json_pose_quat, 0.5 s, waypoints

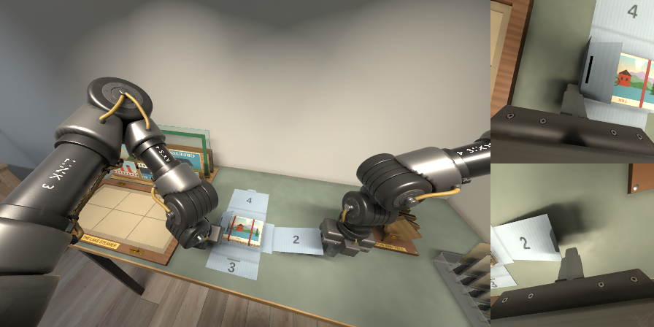R 381 -219 53, 0 5 -100, -11 -99 -5, 0. L 414 150 17, 41 -5 -91, -12 -99 0, 0. Base. Camera 135 8 548, 79 8 -61, 11 -99 0
{"right": {"position": [0.381, -0.219, 0.053], "rotation": [0.025, -0.998, 0.054, 0.000], "gripper": 0.000}, "left": {"position": [0.414, 0.150, 0.017], "rotation": [0.013, 0.976, -0.059, 0.208], "gripper": 0.000}, "base": [0.000, 0.000, 0.000]}

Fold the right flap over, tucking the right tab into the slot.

{"right": {"position": [0.380, -0.216, 0.031], "rotation": [0.103, -0.993, 0.053, -0.005]}, "left": {"position": [0.415, 0.150, 0.013], "rotation": [0.012, 0.976, -0.059, 0.207]}}
